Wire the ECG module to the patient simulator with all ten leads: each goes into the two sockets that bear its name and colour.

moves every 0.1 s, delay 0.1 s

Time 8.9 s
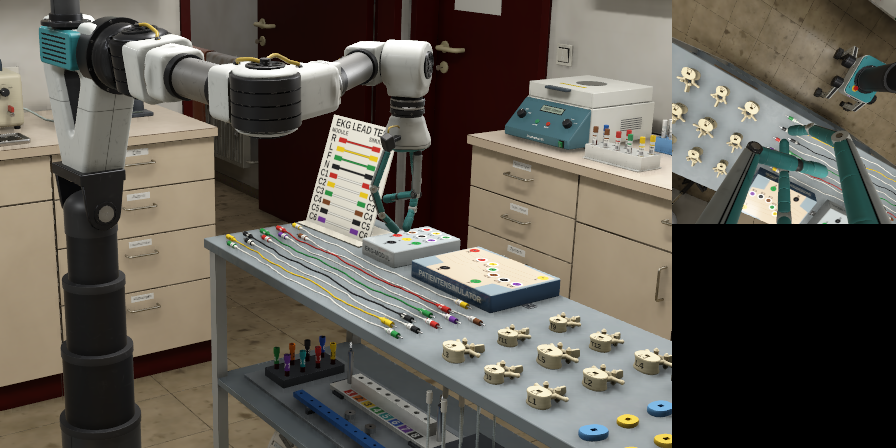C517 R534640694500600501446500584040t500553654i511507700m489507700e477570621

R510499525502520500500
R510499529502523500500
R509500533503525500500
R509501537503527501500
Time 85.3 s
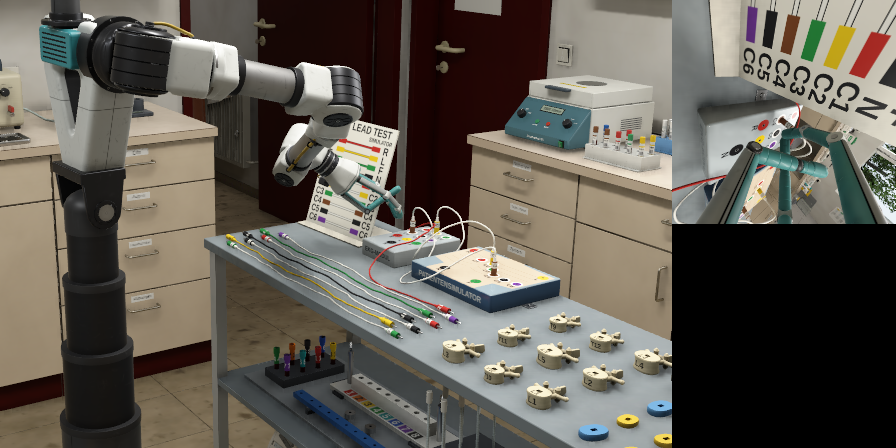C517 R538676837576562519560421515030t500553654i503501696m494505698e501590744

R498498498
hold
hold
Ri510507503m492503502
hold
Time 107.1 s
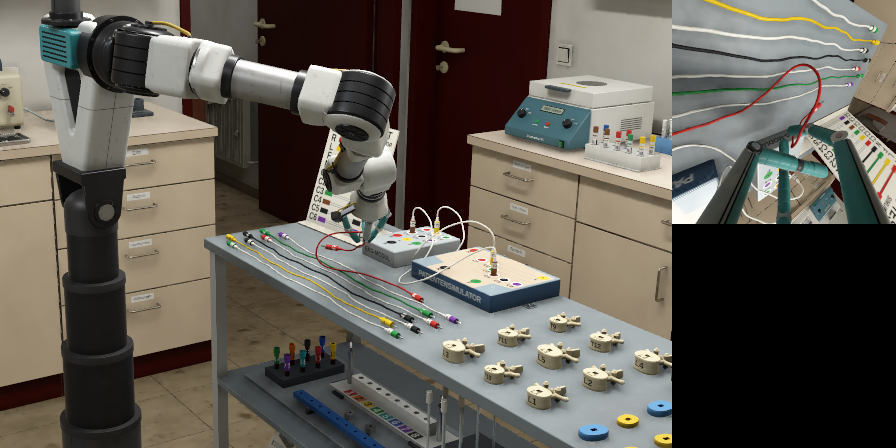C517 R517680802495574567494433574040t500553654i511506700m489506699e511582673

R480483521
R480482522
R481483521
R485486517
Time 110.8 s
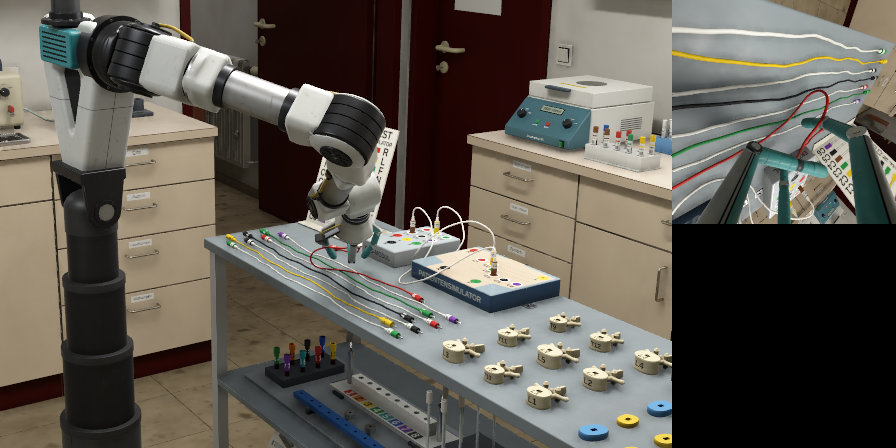C517 R511690792495574567495433574079t500553654i535520700m462522700e506590664

hold
hold
hold
hold
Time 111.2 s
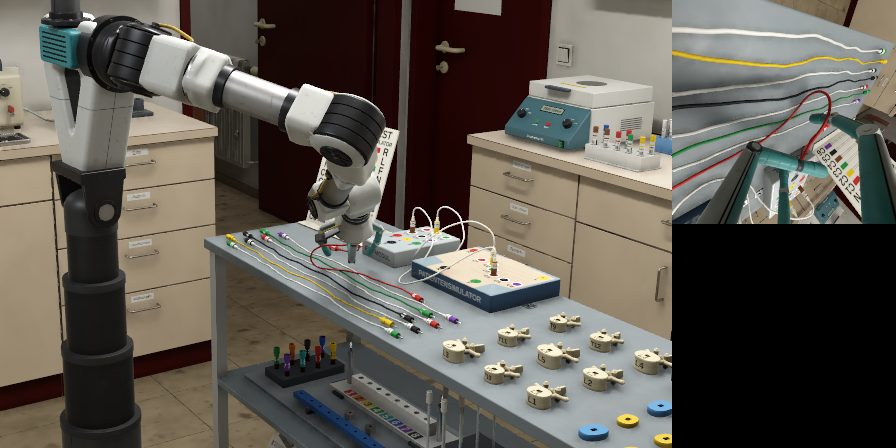C517 R511690792495574567495433574091t500553654i544525700m456525699e506590664

R497493495e501491496
R496487489
R495480485
R494476485499500500500
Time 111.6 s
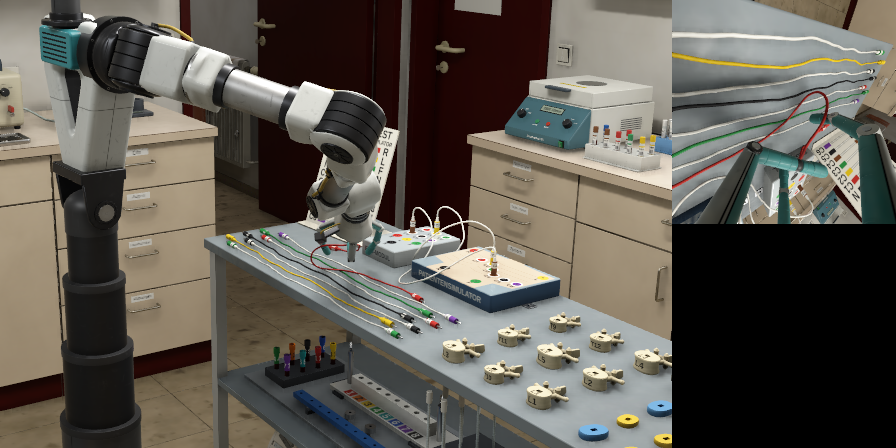C517 R510688789496574567495433574091t500553654i544525700m456525699e506587661

R492472494
R491469506
R490469518
R490471526
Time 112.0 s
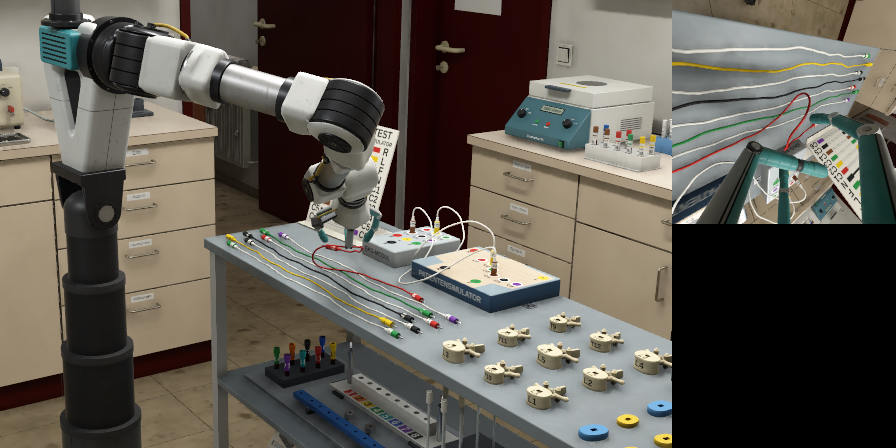C517 R508678788496575566495433574091t500553654i544525700m456525699e506582659

R489472531
R490473532
R490475530
R491476528
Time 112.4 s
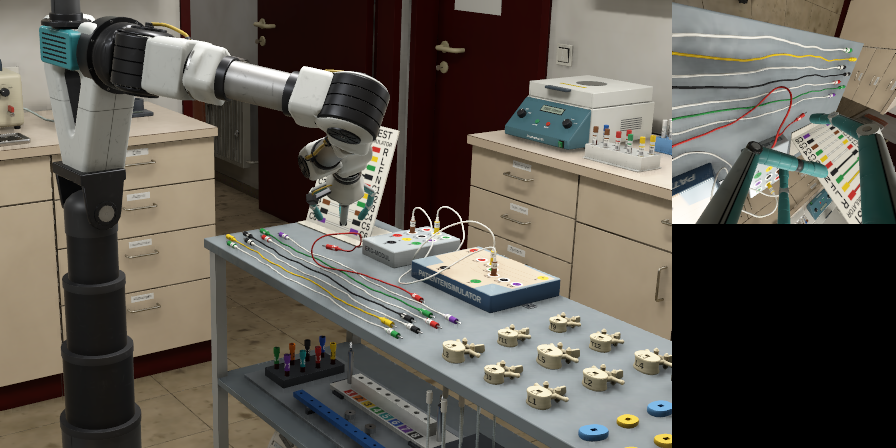C517 R505669798496575566495434575091t500553654i544525700m456525699e509580667

R493481522
R494485517
R496491510
hold
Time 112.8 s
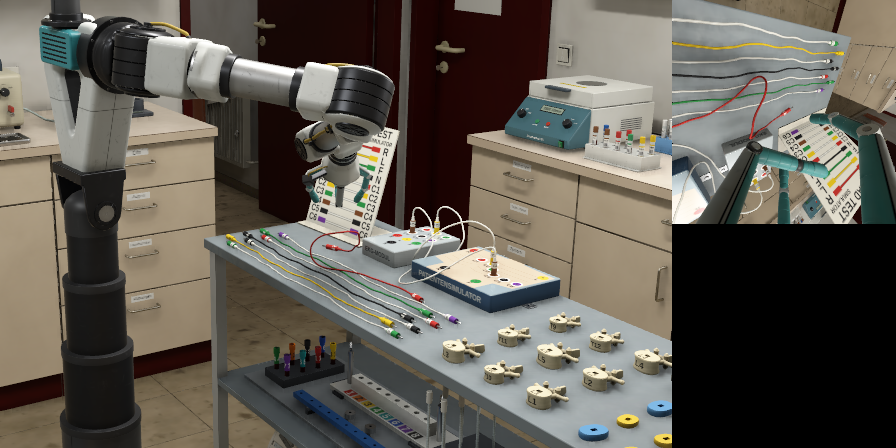C517 R503662806495575566495434575091t500553654i544525700m456525699e511579672

hold
hold
Ri489494500m512493500
Rm511494501
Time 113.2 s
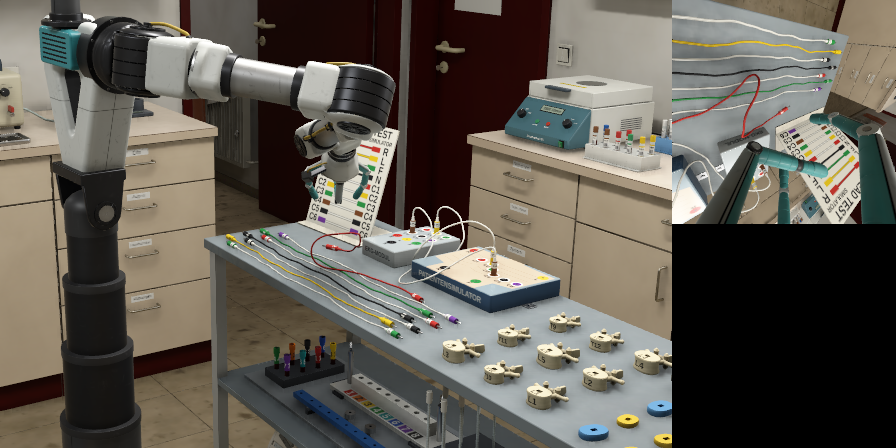C517 R503662807495575566495434575087t500553654i542524700m458524699e511579672

Ri489494501m511494501
Ri490494501m510494501
Ri490494500m511494500
Ri489494499m511494499
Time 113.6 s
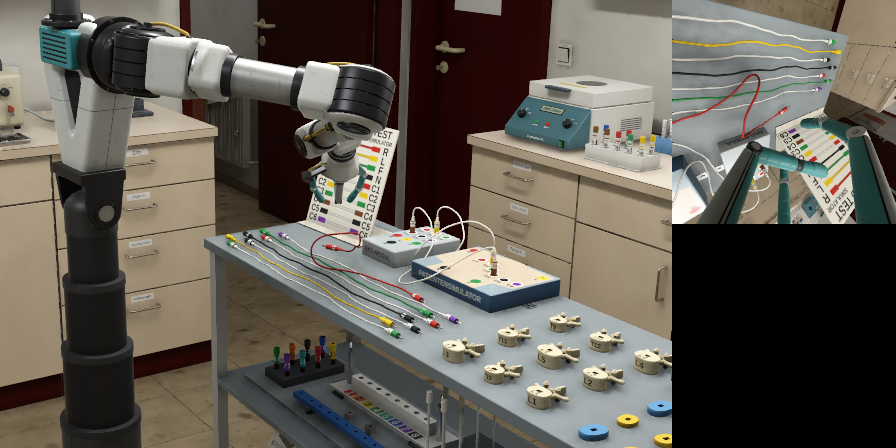C517 R503662807495575566495434575064t500553654i527515700m474515700e511579672

Ri489494499m511494499
hold
Ri495497500
hold
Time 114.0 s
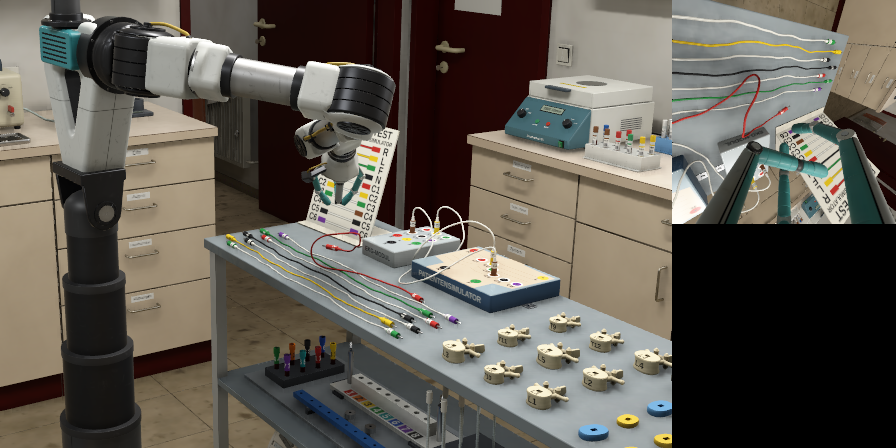C517 R503662807495575566495434575047t500553654i516509700m484509699e511579672

hold
hold
R499489491498497499500e499484492
R500481485495493498500e500470493
R501480497490487496500
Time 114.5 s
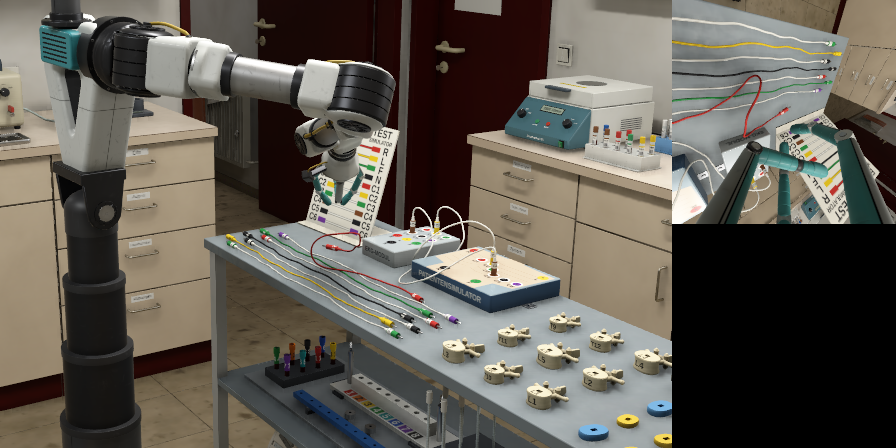C517 R504659804494576565492435576047t500553654i515509700m484509699e511574671

R499488516485481495500
R499493534481476493500
R498496541479474492500
R496498542479473491500
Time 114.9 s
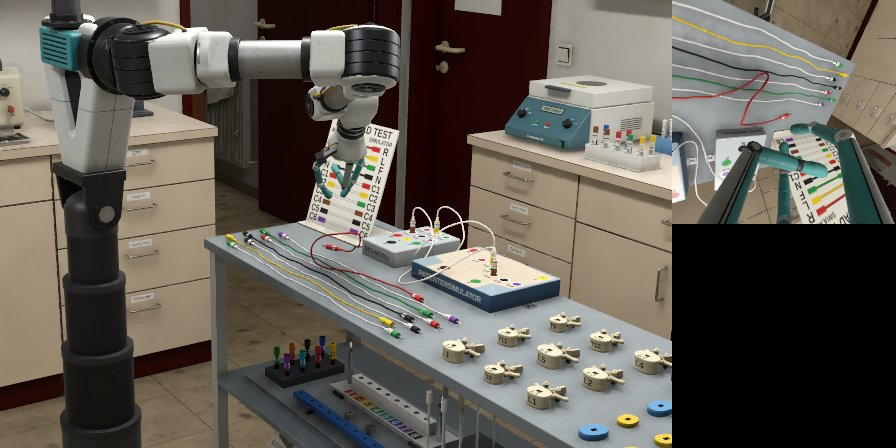C517 R504657811486588546467452582046t500553654i515509700m484509699e515560692

R494501542479473491500
R494510542480474489500
R494519542482474488500
R494531541483474486500e473513588
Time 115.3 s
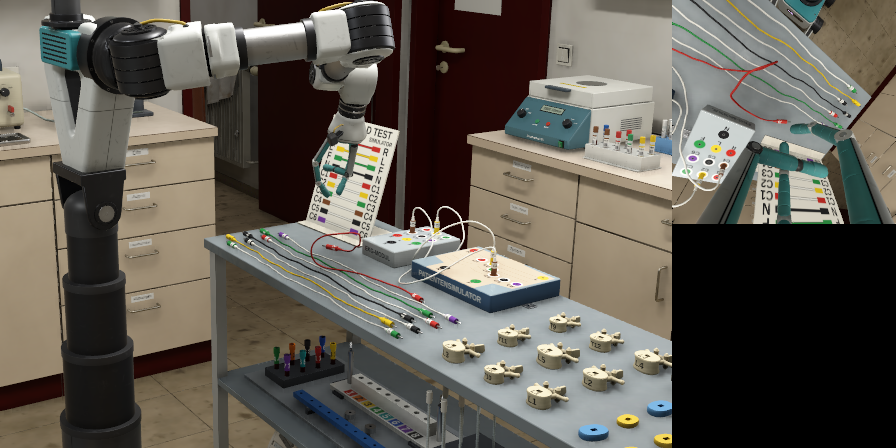C517 R503661824487597518437478574046t500553654i515509700m484509699e511558725

R494539539485475485500e468522583
R495546531489480487500e470527565
R496547520493487491500e477530544
R499541509497494495500e486528523
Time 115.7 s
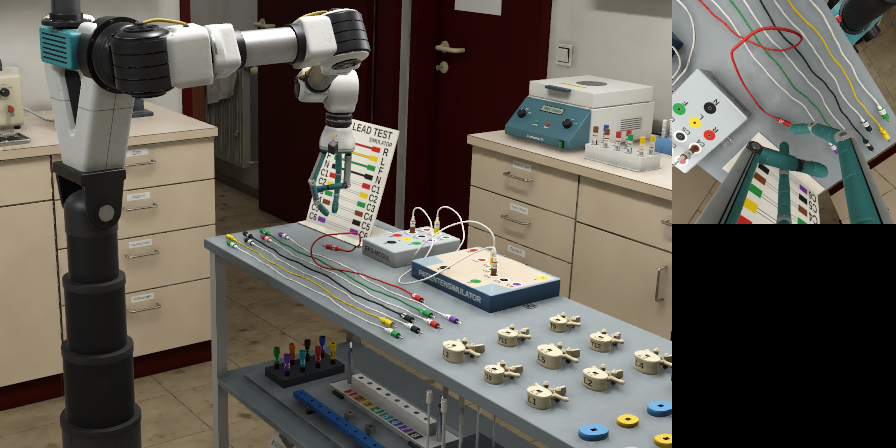C517 R502675834497600502419497558046t500553654i515509700m484509699e502563746

R500533502e492523513
R500520500
R499511499
hold
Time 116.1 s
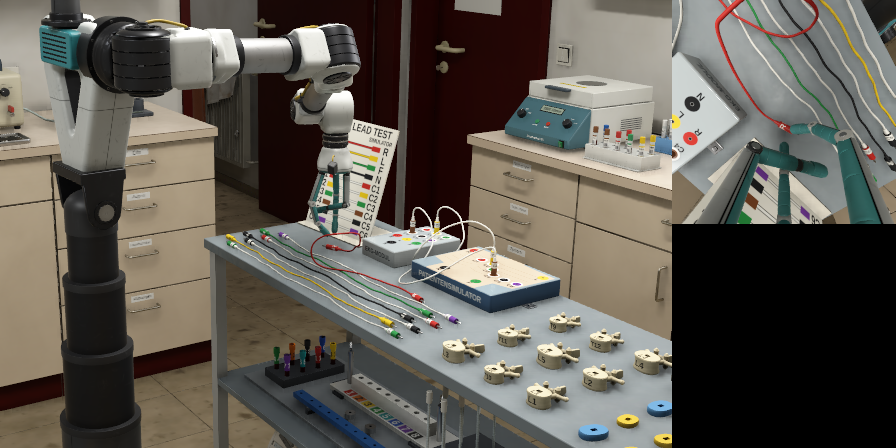C517 R502686835500600500417500556046t500553654i515509700m484509699e498572753

R498500500
hold
hold
R498503500
R498508500
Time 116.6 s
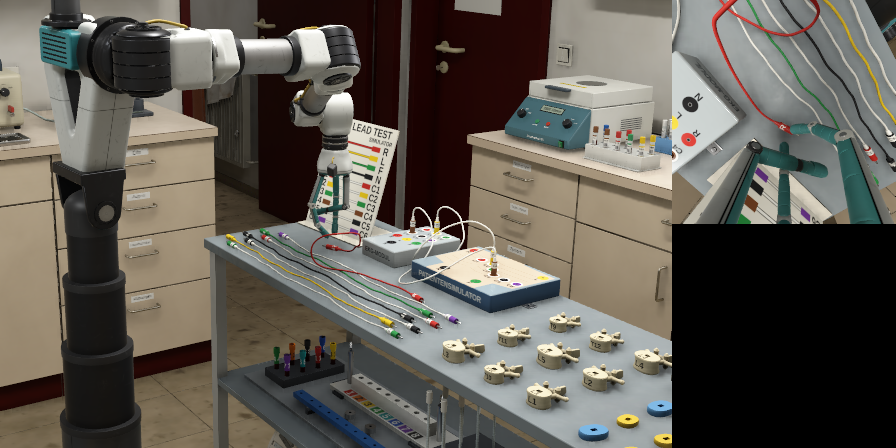C517 R502687835500600500417500556046t500553654i515509700m484509699e498572753

R499513500500499500500
R499514500
R499513500
R499511500500500500500
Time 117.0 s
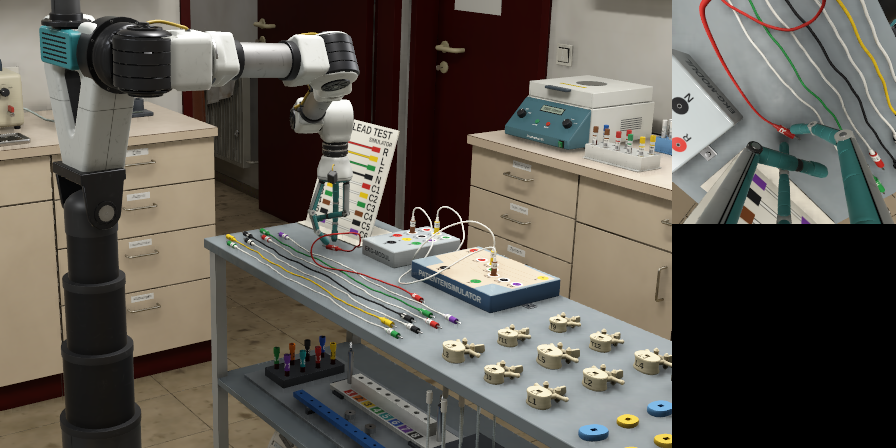C517 R502692835500600500417500555046t500553654i515509700m484509699e498576754

R498510500
R498508500
R498505500
hold
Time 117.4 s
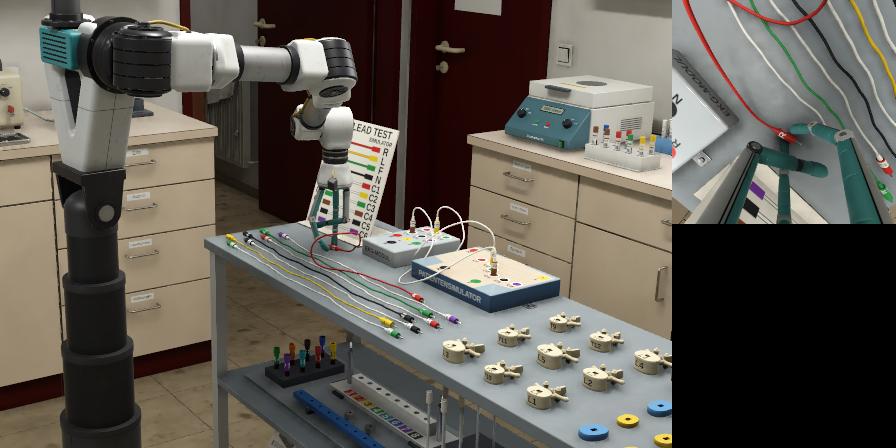C517 R502695835500600500417500555046t500553654i515509699m485509699e497578754

hold
Ri491495499m507496501
Ri485492494m514492494
hold
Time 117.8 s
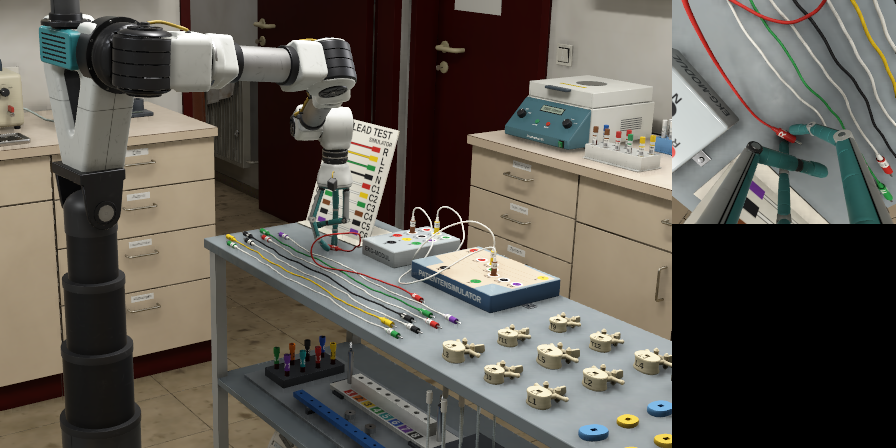C517 R502695836500600500417500555038t500553654i509504698m489506699e497578754

Ri491497496m510495495
Ri491501498m508499498
hold
R499499500
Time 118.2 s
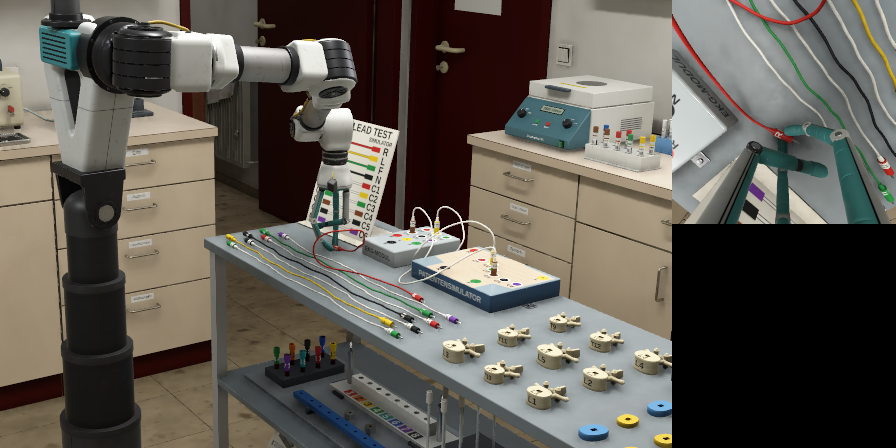C517 R502695835500600500417500555036t500553654i509502697m489504697e497578754

Rm508499498
hold
Ri491500497
hold
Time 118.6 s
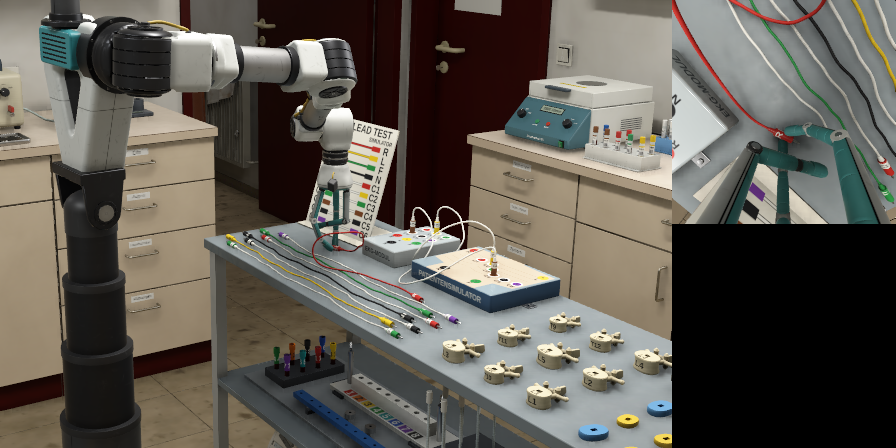C517 R502695835500600500417500555037t500553654i509502697m489504697e497578754

hold
R498492500
R497485501
R492482509500503500500e496490507
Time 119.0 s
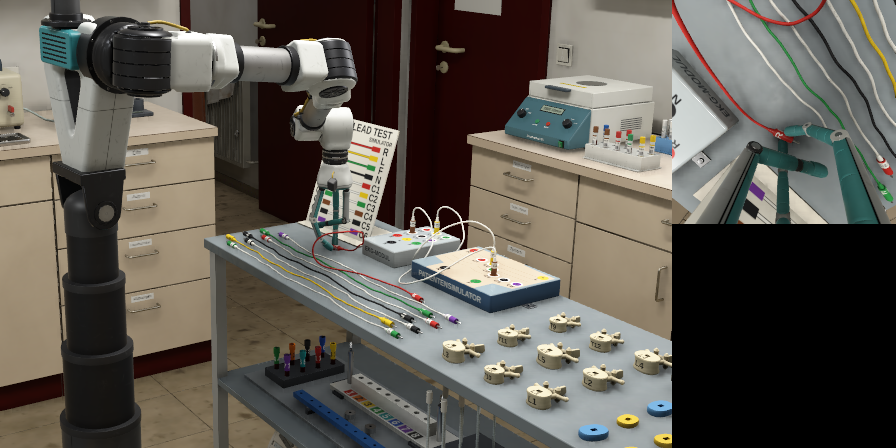C517 R502693835500600500417500555037t500553654i509502697m489504698e497577754

R485485517500506500500
R477491527500510500500
R472496534500512500500
R468499537500513500500e470510533
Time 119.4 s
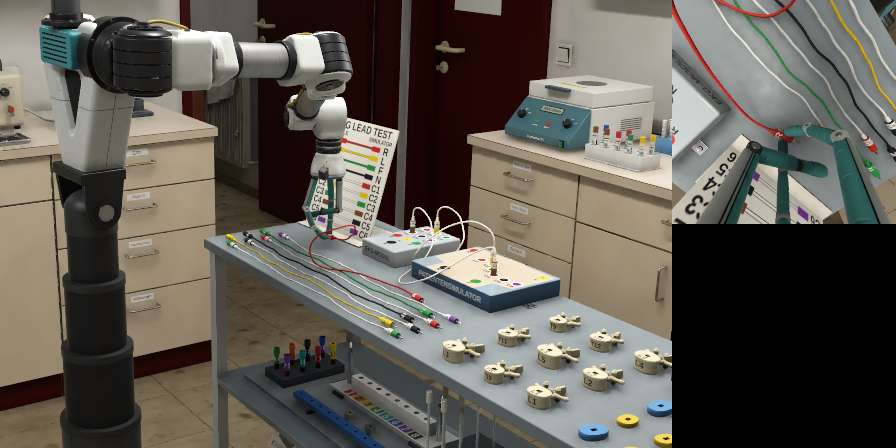C517 R496690844500600500423500563037t500553654i509502697m489504698e492576760

R467499538500513500500
R468498539500513500500
R468499538501514500500
R469500536501513500500
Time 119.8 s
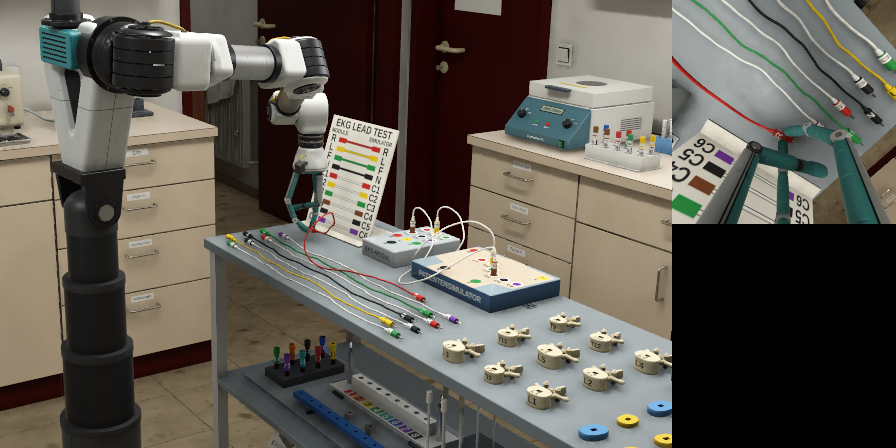C517 R485690857499600500434499575037t500553654i508502697m489504698e480581772

R471500534501512499500
R479504524500509499500
R487508513
R495512504
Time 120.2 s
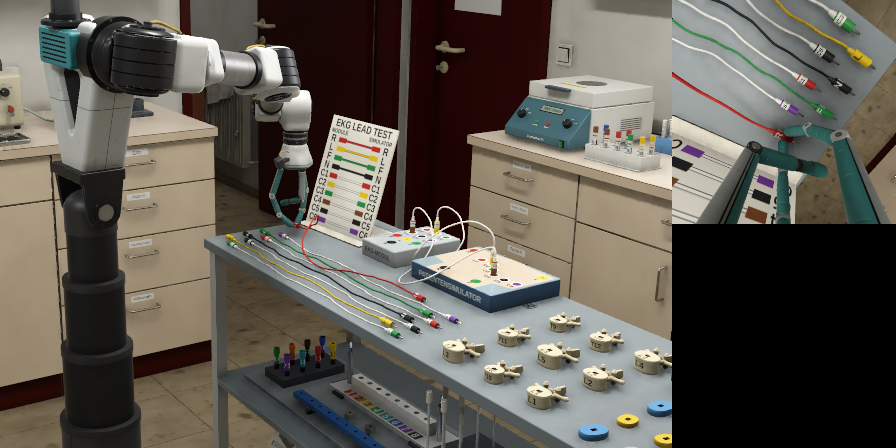C517 R477691867500600500443500582037t500553654i508502697m489504698e467586780

R498513500
R499509499
hold
hold
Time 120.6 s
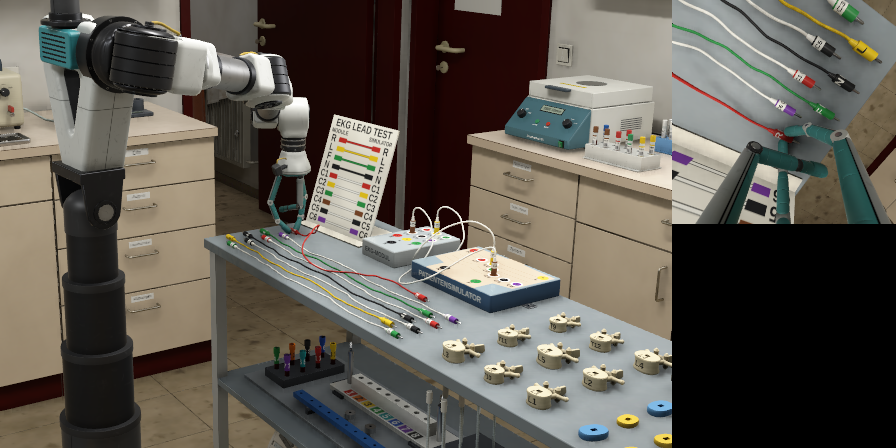C517 R476695867500600500444500583037t500553654i509502697m489504697e464590781

R499499499
hold
hold
hold
hold
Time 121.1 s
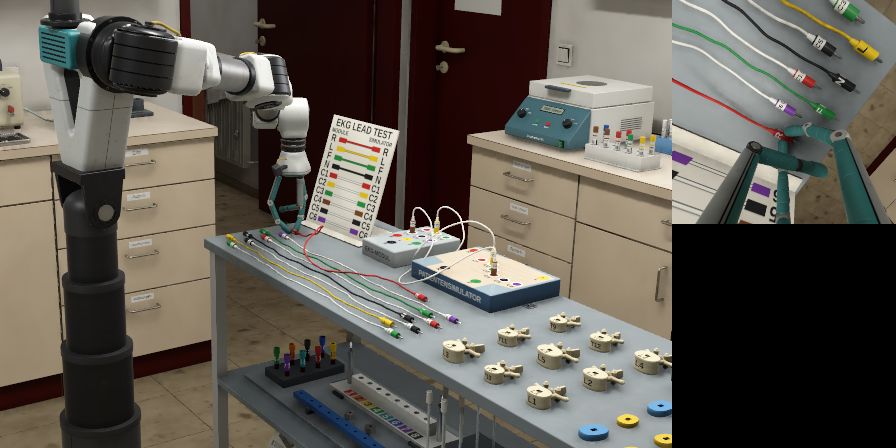C517 R477695867500600501444499583037t500553654i509502697m489504697e464590781

hold
R500499498e497499502
hold
hold
hold
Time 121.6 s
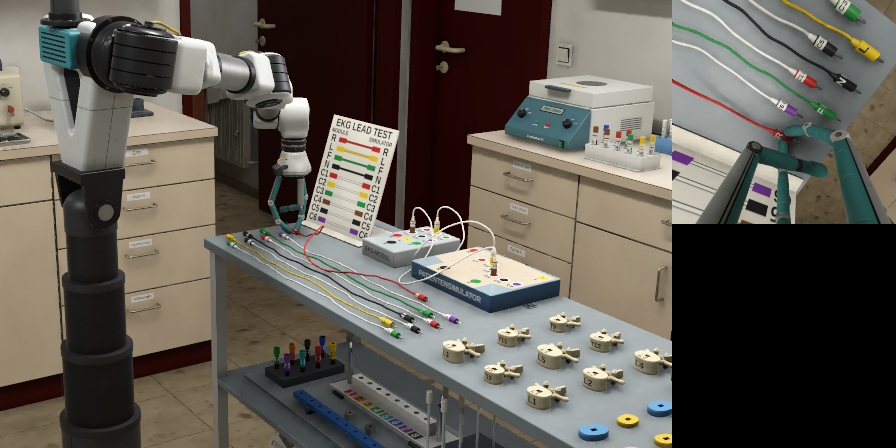C517 R477695867500600501443499582037t500553654i509502697m489505697e464589781

hold
Ri508504500m497502500
Ri506504498m495503500
Ri506504498m493504500
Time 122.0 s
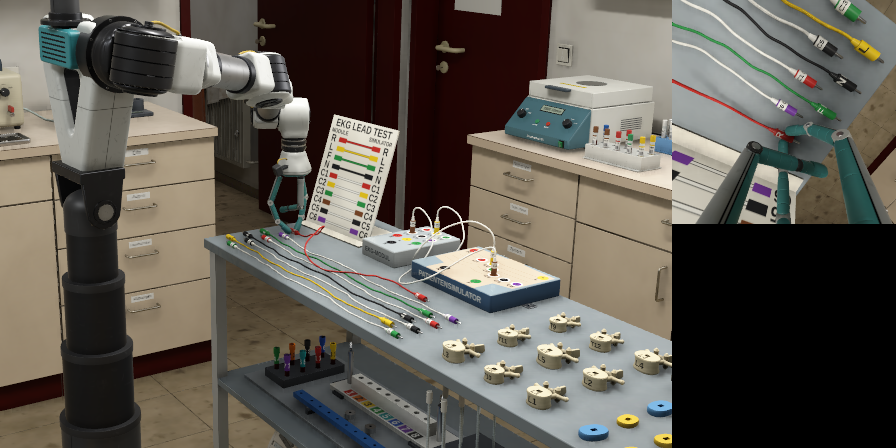C517 R477695867500600501444500583042t500553654i513505696m487506697e464589781

R498499499i503502500
Ri501500501m498501501
Ri499499501m502498501
Ri498499501m506496501
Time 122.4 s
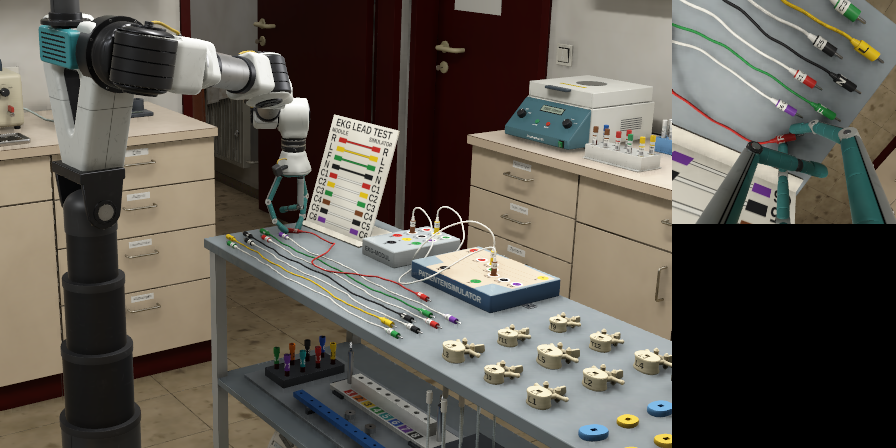C517 R477695867500600501444499583046t500553654i516506696m483508698e464589781

Rm507496501
Rm508496500
Ri498499500m507497499
Rm506498498
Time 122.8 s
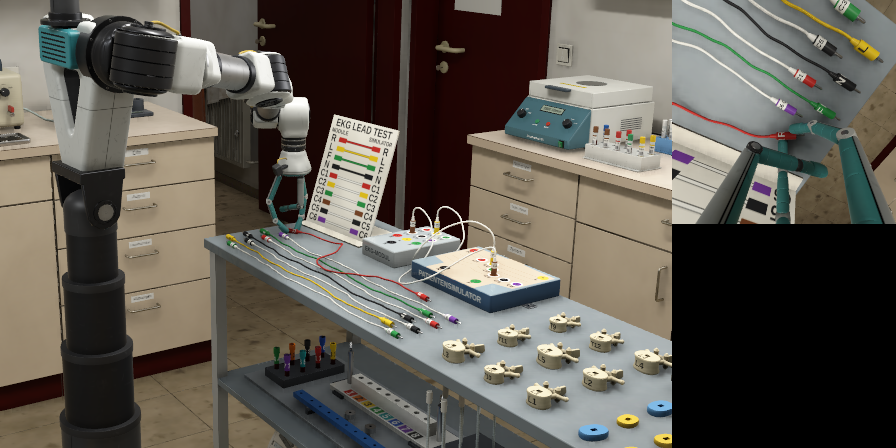C517 R477695867500600501443499582042t500553654i516506697m489504699e464589781

Ri496498499m502501497
Ri494498498m498504498
Ri493498498m495506498
Ri494499498m493506500
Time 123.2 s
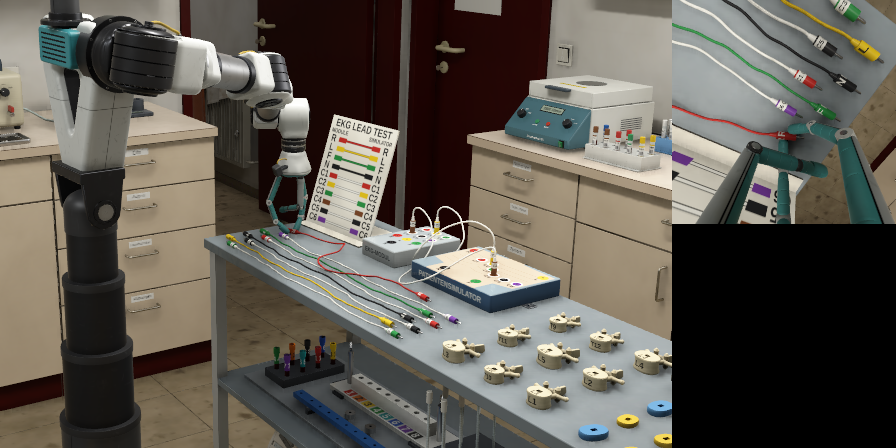C517 R477695867500600501444499583041t500553654i512504696m488507696e464589781

Ri498500499m494504501
Ri502501501m499499502
Ri504502502m503497502
Ri504502502m505495502
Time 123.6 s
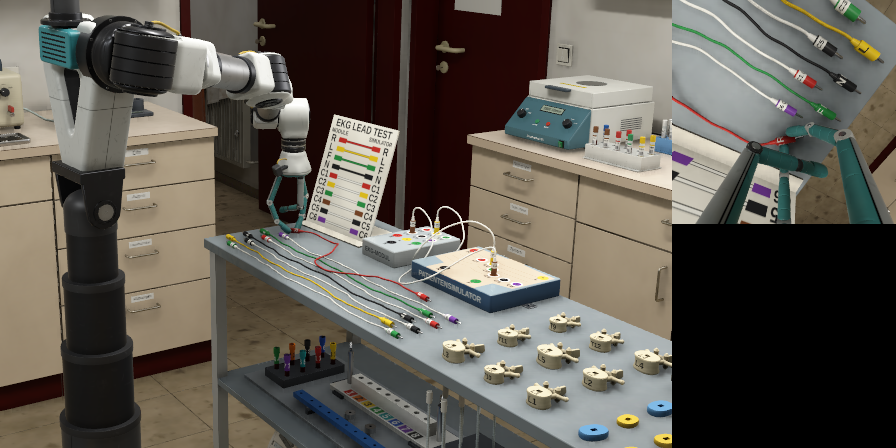C517 R477695867500600501443499583044t500553654i511505696m483510697e464589781

Rm505495502
Ri501501501m505494502
Rm505494501
Rm504495499
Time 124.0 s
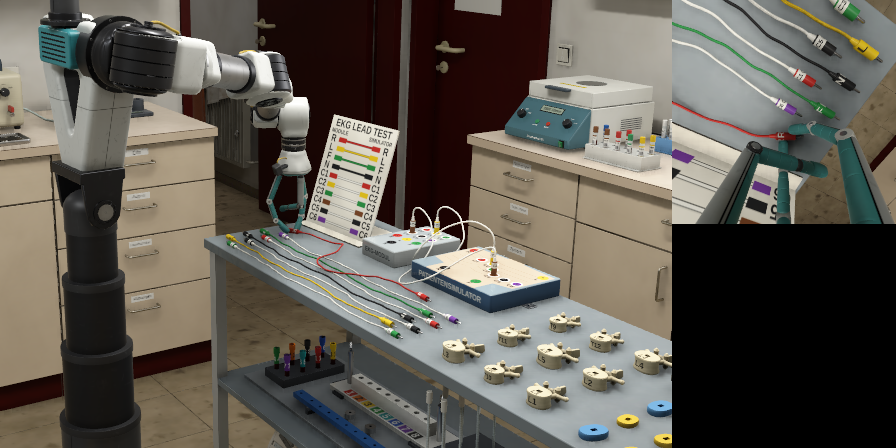C517 R477694867500600501443499582041t500553654i514507698m488505700e464588781

Rm502498497
Rm497503498
Rm495506498
Ri499499500m495508499
